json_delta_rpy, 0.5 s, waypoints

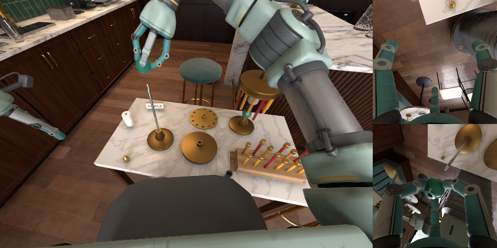R 520 98 417, -20 49 -85, -59 -75 -29, 37, tips 0 -27 146, 21 13 146, -25 14 146. L 333 401 317, 0 0 -100, 0 -100 0, 142, tips 0 82 147, 71 -41 147, -71 -41 147. Base. Camera 102 -1 615, 64 -4 -76, -6 -100 0

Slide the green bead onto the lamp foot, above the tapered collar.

{"right": {"position": {"x": 2.0, "y": 7.2, "z": -28.1}, "rotation": {"roll": 0.3, "pitch": -0.2, "yaw": -0.2}, "grip": 0.16, "thumb": {"thumb_x": -1.0, "thumb_y": 10.0, "thumb_z": -4.0}, "index": {"index_x": -9.0, "index_y": -5.0, "index_z": -4.0}, "middle": {"middle_x": 13.9, "middle_y": -9.0, "middle_z": -6.0}}, "left": {"position": {"x": 0.4, "y": -0.8, "z": 0.2}, "rotation": {"roll": 0.1, "pitch": 0.0, "yaw": 0.0}}, "base": {"forward": -0.1, "left": -0.3, "turn_left": 0.0}}
